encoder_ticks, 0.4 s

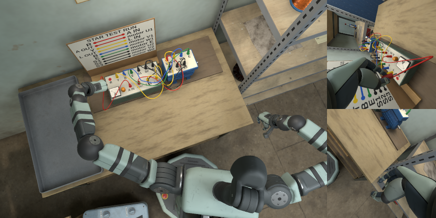R joints 117 64 54 127 58 6 -63, 383 -256 972, -28 -17 -94, 81 49 -33, 17, tips 13 18 104, 13 60 105, 5 36 63, -8 34 56. L joints 157 63 -16 73 8 -50 -135, 465 570 1052, 33 26 -91, -40 91 11, 1, tips 14 -30 105, 15 -49 106, 5 -38 53, -8 -36 47. Torso joints 814. Base. Camera 96 211 2268, 24 3 -97, 11 -99 0
3385,2782,2657,3493,2709,2112,1336,17,13,18,104,13,60,105,5,36,63,-8,34,56,3831,2762,1872,2882,2142,1484,508,1,14,-30,105,15,-49,106,5,-38,53,-8,-36,47,814,0,0,2048

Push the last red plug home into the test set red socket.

3385,2782,2657,3494,2709,2112,1336,17,13,18,104,12,60,105,6,36,63,-8,33,56,3525,2826,2128,2821,1963,1687,532,0,16,-51,96,17,-27,96,5,-38,53,-8,-36,46,814,0,0,2048
